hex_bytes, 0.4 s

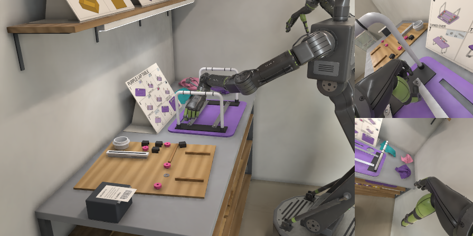R 668 332 2127, 1 100 -1, -77 1 64, 96, tips 15 -12 123, 21 106 124, 4 106 125, -13 107 122, -28 104 102. L 32 700 1748, -14 99 7, 55 2 83, 19, tips 17 -23 106, 17 -71 108, 7 -44 73, -10 -40 65, -21 -39 58. Base. Camera 742, -2 36 93, 100 5 0

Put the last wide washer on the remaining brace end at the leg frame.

8048007FF8008008000008008008008008008008008008008008008008008008008BE94B4237AB824811CD48008008008008008008008008008008008007FD80180F800800800
